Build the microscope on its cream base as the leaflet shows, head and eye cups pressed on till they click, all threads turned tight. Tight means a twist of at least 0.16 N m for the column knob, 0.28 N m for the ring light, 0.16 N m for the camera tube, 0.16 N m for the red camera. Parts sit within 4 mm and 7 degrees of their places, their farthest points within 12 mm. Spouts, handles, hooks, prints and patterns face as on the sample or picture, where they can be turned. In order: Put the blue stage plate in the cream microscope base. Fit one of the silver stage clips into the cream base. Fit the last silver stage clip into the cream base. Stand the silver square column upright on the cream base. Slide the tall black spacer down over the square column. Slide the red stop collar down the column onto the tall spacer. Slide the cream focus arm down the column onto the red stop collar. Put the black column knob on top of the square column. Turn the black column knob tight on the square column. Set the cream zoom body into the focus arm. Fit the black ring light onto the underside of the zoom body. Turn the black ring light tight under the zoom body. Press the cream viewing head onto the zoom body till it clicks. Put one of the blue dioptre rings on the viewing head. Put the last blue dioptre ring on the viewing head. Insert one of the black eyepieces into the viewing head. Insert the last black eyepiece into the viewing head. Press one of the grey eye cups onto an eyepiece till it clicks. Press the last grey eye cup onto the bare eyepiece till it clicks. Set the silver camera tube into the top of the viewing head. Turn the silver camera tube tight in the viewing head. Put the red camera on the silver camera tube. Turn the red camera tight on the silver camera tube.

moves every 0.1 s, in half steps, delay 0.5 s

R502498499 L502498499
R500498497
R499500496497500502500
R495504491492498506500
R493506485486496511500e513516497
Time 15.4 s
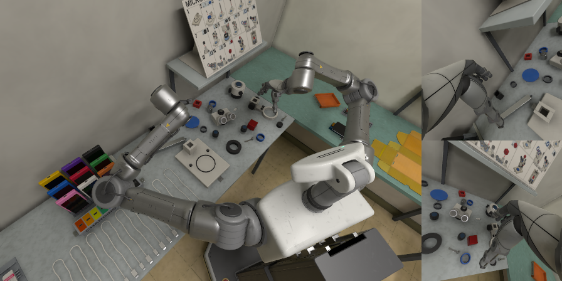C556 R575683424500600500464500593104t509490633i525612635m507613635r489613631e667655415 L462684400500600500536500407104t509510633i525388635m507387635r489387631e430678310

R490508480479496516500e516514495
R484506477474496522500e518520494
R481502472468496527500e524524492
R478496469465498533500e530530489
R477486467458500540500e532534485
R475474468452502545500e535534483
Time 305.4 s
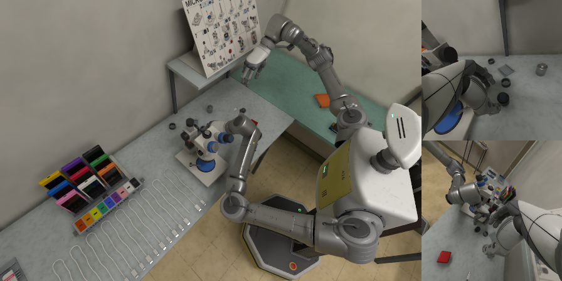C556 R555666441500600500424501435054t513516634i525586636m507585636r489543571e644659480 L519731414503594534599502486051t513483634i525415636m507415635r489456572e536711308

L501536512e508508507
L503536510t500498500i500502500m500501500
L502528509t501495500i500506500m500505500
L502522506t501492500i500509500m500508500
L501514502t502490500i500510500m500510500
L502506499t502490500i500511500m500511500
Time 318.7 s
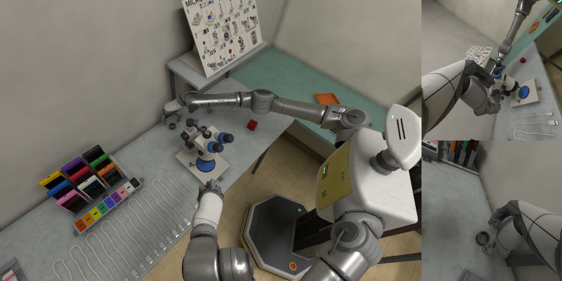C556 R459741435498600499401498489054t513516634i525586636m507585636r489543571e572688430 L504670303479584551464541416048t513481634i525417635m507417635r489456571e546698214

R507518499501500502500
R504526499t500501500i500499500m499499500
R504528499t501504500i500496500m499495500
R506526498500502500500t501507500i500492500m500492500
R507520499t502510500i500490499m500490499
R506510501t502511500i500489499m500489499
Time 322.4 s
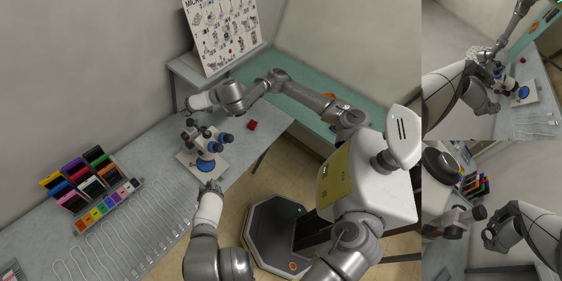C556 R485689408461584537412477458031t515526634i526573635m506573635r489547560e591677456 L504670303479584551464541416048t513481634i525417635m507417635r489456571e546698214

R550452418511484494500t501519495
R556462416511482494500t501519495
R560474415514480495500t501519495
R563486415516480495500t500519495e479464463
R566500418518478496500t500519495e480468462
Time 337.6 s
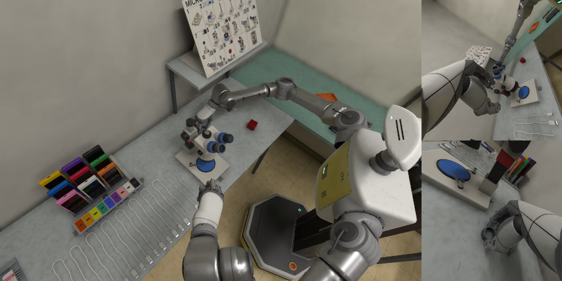C556 R504748432498600498420497441031t515527634i526575635m507574635r489544564e610698465 L504670303479584551464541416048t513481634i525417635m507417635r489456571e546698215

R566462428516472501500t501518495
R560448433517470499500t501518495
R551434445520470497500t501518495
R543422454522470498500t501518495e469438496
R538412458520474497500t501518495
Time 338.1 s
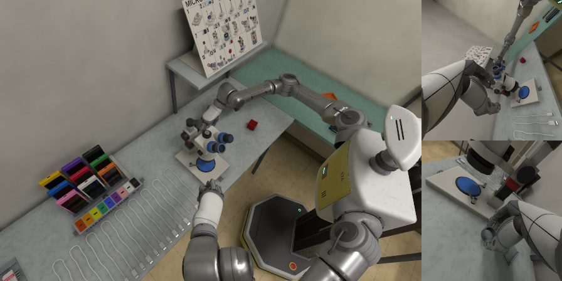C556 R513739421496600503427499432031t515527634i526575635m507575635r489546561e614694468 L504670303479584551464541416048t513481634i525417635m507417635r489456571e546698215

R537406456519478498500t501518495
R537404453516480498500t501518495
R537408450513482497500t501518495
R537412443512482499500t501518495
R536416436511484501500t501518495
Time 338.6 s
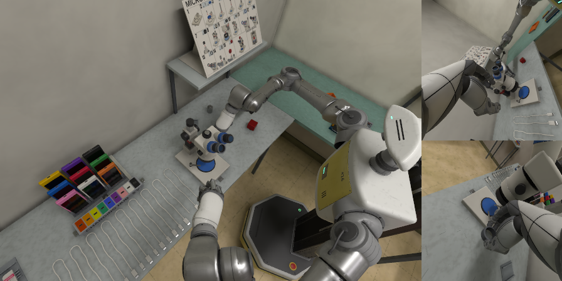C556 R526726407493598518445511417031t515527634i526575635m507575635r489547560e612683470 L504670303479584551464541416048t513481634i525417635m507417635r489456571e546698215

R537420430512484503500t501518495
R535424427514482505500t501518495
R528428425513480507500t501518495
R521432423514478512500t501518495
R509438427517478515500t501518495
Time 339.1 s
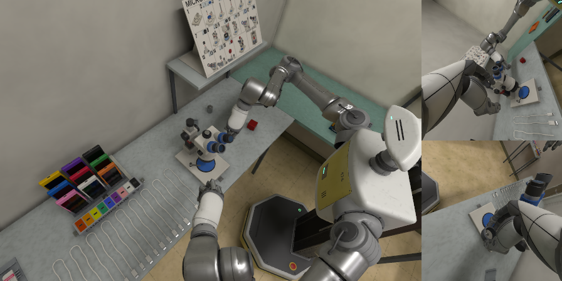C556 R536700393488594532464526411031t515527634i526575635m507575635r489547560e603666466 L504670303479584551464541416048t513481634i525417635m507417635r489456571e546698215

R495448435516478518500t501518495
R481460449517478522500t501518495
R472472464517478522500t501518495
R467484480513482520500t501518495
R468494492511488517500t501518495
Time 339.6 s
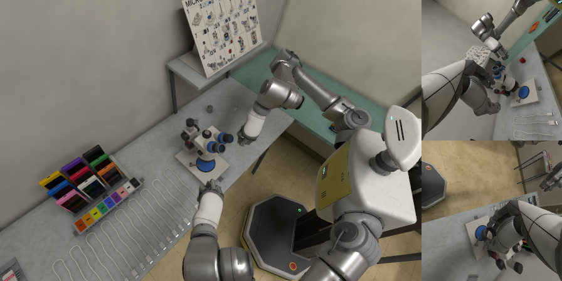C556 R543680374475588541477536410031t515527634i526575635m507575635r489547560e590650453 L504670303479584551464541416048t513481634i525417635m507417635r489456571e545698215

R478502502507492512500t501518495
R488504504t501518496m499492498
R496504505t501518495
Rt501518495
Rt501518495
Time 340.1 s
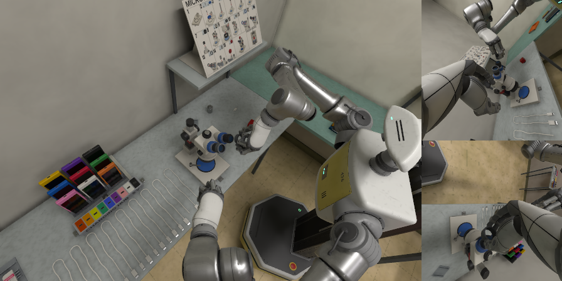C556 R536670361452574547487547413031t515527634i526575635m507575635r489547560e581641440 L504670303479584551464541416048t513481634i525417635m507417635r489456571e545698215

Rt501518495
Rt501518495
Rt501518495
Rt501518495
R504498502t501518495
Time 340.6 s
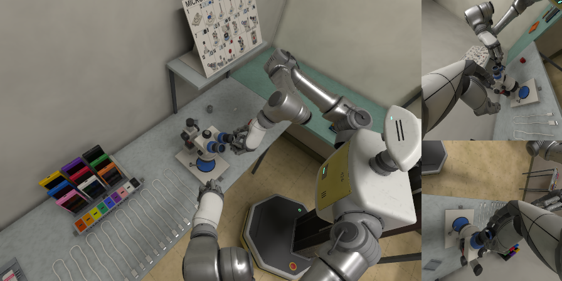C556 R532670361447570548488549414031t515528634i526575635m506575635r489547560e580642440 L504670303479584551464541416048t513481634i525417635m507417635r489456571e545698215

Rt500518495
Rt500518495
Rt500518495
Rt500518495
Rt500518495
Rt500518495
Rt500518495
Rt500518495
Rt500518495
Rt500518495
Rt500518495
R502500503t500518495
R501502504t500518495
R499504506t500518495
R498506507t500518495
R497508510t500518495
R499506508t500518495
R499504506t500518495
R498504504500502500500t500518495
R498504504t500518495
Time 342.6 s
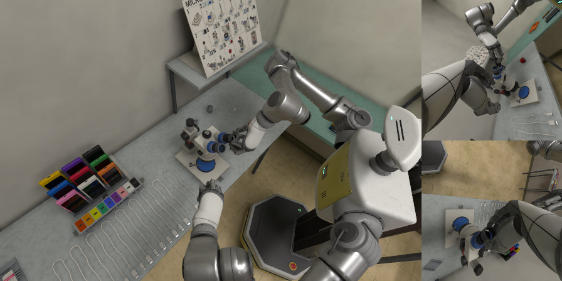C556 R531671362447570548488549414031t515528634i526575635m506575635r489547560e580643440 L504670303479584551464541416048t513481634i525417635m507417635r489456571e545698215

R501502504t499518495
R501502504t499518495
Rt499518495
Rt499518495
Rt499518495
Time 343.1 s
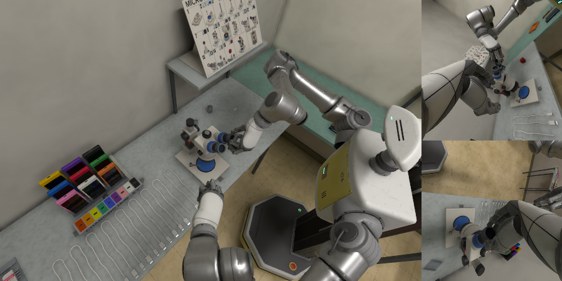C556 R530673364447570548487549414031t515528634i526575635m506574635r489547560e581645441 L504670303479584551464541416048t513481634i525417635m507417635r489456571e545698215

Rt499518495
Rt499518495
Rt499518495
R499502506t501530490i498484495m500486495r500499501
R499504506t504544480i497476491m500479491
R498506507t504545479i497475491m499478490
R496508508t504546478i497475491m499478490r500500499
R494512512t504546478m499478491
R491514515t504546478
R488518517500498500500t504546478
R486520518t506545479i497476492
R486522518t506545479
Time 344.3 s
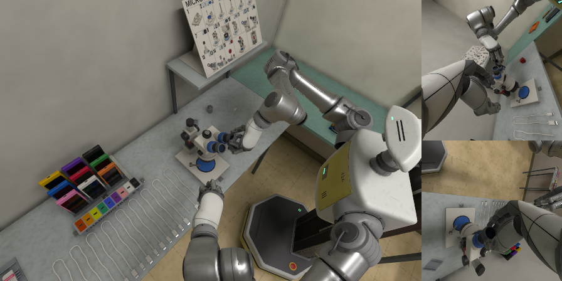C556 R530673364447570548487549414029t515528634i526574635m507574635r489546561e581645442 L504670303479584551464541416048t513481634i525417635m507417635r489456571e545698215

R484522518t506544479
R484522518t505544480i496477493
Rt505544481m499479492
Rt505544481i496478493m499480492
R489518516t505544481
